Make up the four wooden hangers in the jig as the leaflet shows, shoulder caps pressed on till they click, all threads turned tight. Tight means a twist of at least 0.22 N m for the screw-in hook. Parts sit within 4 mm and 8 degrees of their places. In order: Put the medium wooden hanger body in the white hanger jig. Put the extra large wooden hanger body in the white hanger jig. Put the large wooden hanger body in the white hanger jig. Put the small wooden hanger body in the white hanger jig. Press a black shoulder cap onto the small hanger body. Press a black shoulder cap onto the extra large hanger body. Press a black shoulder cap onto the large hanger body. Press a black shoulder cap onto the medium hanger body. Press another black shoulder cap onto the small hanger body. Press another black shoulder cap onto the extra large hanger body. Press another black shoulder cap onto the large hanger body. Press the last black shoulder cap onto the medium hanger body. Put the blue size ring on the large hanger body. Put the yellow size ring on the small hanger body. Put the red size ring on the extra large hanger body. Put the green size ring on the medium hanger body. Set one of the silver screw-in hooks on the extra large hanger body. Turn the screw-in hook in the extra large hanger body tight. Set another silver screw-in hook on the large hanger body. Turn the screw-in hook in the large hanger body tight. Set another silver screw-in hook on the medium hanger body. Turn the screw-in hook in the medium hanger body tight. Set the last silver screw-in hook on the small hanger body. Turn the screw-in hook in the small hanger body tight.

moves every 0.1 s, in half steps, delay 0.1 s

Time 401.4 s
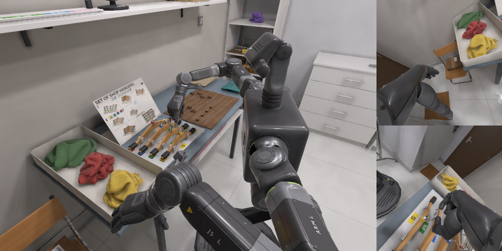C534 R481652484500600501467501406010t517529607i517565608m507543574r490540566l479539559e556598538 L464627324500600500598500482096t515512623i521394624m504394625r487393622l472396602e544594266

R501534497499450498500
R501536502500508500500
R501520504502562499500
R502504506500594500500e576496518
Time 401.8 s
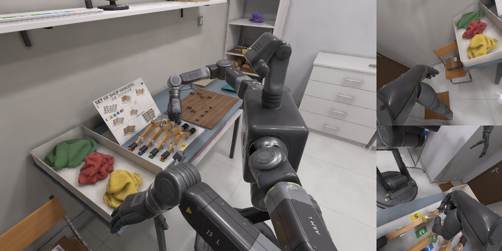C534 R481657484500600500502500400010t517529607i517565608m507543574r490540566l479539559e548600536 L463627323500600500598500482096t515512623i521394624m504394625r487393622l472396602e544594266

R502498503499600503500
R501496502499594503500i500500499
R501496502498586501500
R501498502498582501500
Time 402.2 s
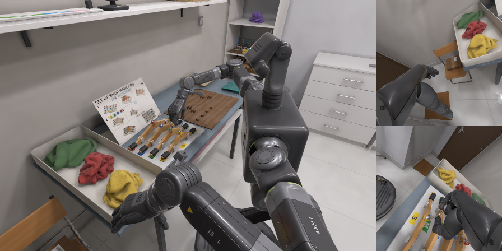C534 R481658484500600501439501421010t517529607i517565608m507543574r490540566l479539559e562600539 L464627323500600500598500482096t515512623i521394624m504394625r487393622l472396602e544595266

R500498500500580500500
R500498500500580500500i500499500
R498498501500580500500
R501498502500584500500e467486498
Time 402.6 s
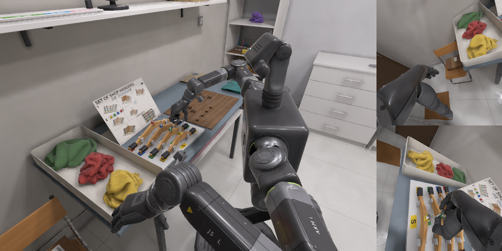C534 R482658485501600500406501467010t517529607i517565608m507543574r490540566l479539559e567601539 L464627323500600500598500482096t515512623i521394624m504394625r487393622l472396602e544595266

R501498502501588502500t501501499
R500498500501594502500
R500500500500602500500e394476476
R500500500500608500500
